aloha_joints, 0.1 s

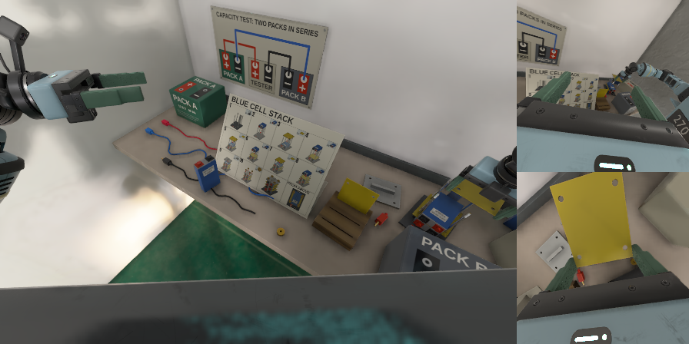R joints 97 87 -102 103 73 -72 -105, 381 -565 174, 15 -19 -97, -81 -58 -1, 98. L joints 43 46 -10 113 -66 58 -23, 455 192 455, 32 -94 -7, -92 -33 23, 110. Torso joints 513. Base. Camera 96 -3 635, 66 -2 -75, -4 -100 0
[0.759, 0.809, -0.170, 1.970, -1.159, 1.007, -0.397, 1.00, 1.695, 1.514, -1.782, 1.802, 1.272, -1.262, -1.834, 0.89, 0.513, 0.000, 0.000, 0.000]

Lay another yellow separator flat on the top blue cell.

[0.759, 0.809, -0.170, 1.970, -1.159, 1.007, -0.397, 1.00, 1.693, 1.521, -1.777, 1.789, 1.274, -1.259, -1.854, 0.85, 0.513, 0.000, 0.000, 0.000]
